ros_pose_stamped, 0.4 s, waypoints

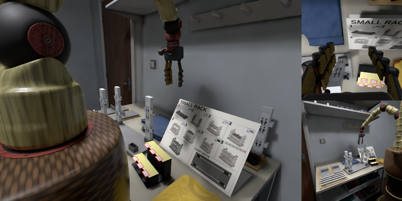R 618 206 374, 13 1 -99, 6 -100 0, 66. Base. Camera 39 -376 514, 56 78 -29, 81 -58 1
pose: {position: {x: 0.6179, y: 0.2061, z: 0.3739}, orientation: {x: -0.997, y: -0.030, z: -0.066, w: 0.003}}
gripper: {position: 0.0664}
base: {forward: 0.0000, left: 0.0000, turn_left: 0.000}

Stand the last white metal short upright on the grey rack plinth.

pose: {position: {x: 0.7060, y: 0.0848, z: 0.3735}, orientation: {x: -0.997, y: -0.022, z: -0.069, w: -0.001}}
base: {forward: 0.0002, left: 0.0000, turn_left: 0.000}
